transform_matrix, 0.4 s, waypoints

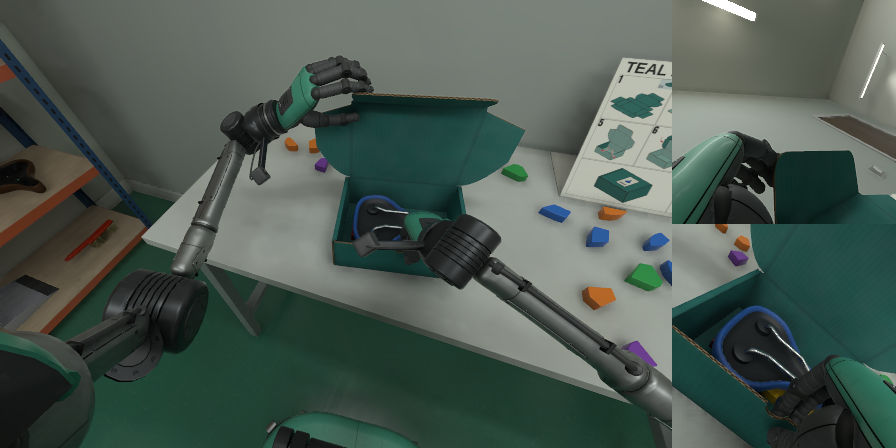R 445 -36 67, 7 1 -100, 99 14 7, 0, tips 16 40 124, 22 54 125, 4 53 124, -13 52 122, -28 51 109. L 591 93 274, 42 -89 -17, 28 30 -91, 54, tips 15 -13 124, 21 -82 125, 4 -81 125, -13 -82 121, -27 -84 109. Base. Head 13 43. Camera 134 19 510, 62 17 -77, 22 -97 -3
right matrix: -0.143 0.987 0.069 0.445 0.990 0.143 0.006 -0.036 -0.004 0.070 -0.998 0.067; gripper: 0.000; thumb: 0.016 0.040 0.124; index: 0.022 0.054 0.125; middle: 0.004 0.053 0.124; ring: -0.013 0.052 0.122; little: -0.028 0.051 0.109
left matrix: -0.862 0.280 0.422 0.591 -0.337 0.304 -0.891 0.093 -0.378 -0.911 -0.167 0.274; gripper: 0.054; thumb: 0.015 -0.013 0.124; index: 0.021 -0.082 0.125; middle: 0.004 -0.081 0.125; ring: -0.013 -0.082 0.121; little: -0.027 -0.084 0.109
base: 0.000 0.000 0.000
head: 0.228 0.751

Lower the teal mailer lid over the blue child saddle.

right matrix: -0.140 0.988 0.062 0.445 0.990 0.139 0.014 -0.038 0.005 0.064 -0.998 0.095; gripper: 0.001; thumb: 0.016 0.038 0.124; index: 0.022 0.056 0.125; middle: 0.004 0.056 0.124; ring: -0.013 0.054 0.122; little: -0.027 0.054 0.109
left matrix: -0.917 -0.102 0.385 0.585 -0.398 0.175 -0.901 0.120 0.025 -0.979 -0.201 0.288; gripper: 0.061; thumb: 0.015 -0.009 0.124; index: 0.021 -0.085 0.125; middle: 0.004 -0.085 0.125; ring: -0.013 -0.085 0.121; little: -0.027 -0.088 0.109
